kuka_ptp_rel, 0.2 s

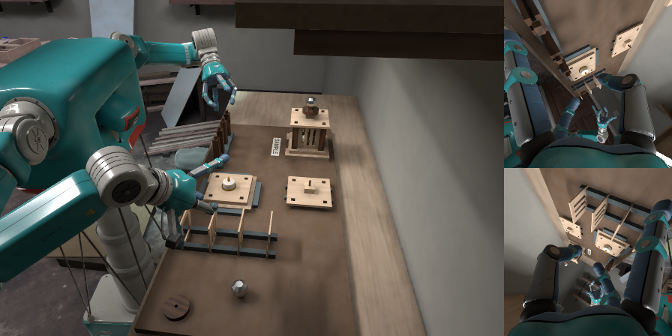R joints 7 81 9 124 102 -63 -104, 407 -336 227, 46 54 -70, -76 65 0, 28, tips 0 -21 123, 94 0 110, 0 20 123, -94 0 110. L joints 45 59 -26 133 82 -73 -82, 392 143 215, 30 -62 -73, 90 43 1, 43, tips 0 29 123, 96 0 109, 0 -28 123, -93 0 112. Torso joints 491. Camera 519 -827 671, -3 81 -59, 100 3 -1

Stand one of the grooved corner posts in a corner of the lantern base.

R: GRIP(28.0)
L: PTP_REL {A1 -6.29, A2 5.99, A3 6.48, A4 -5.30, A5 13.25, A6 0.16, A7 -19.48}
L: GRIP(43.9)
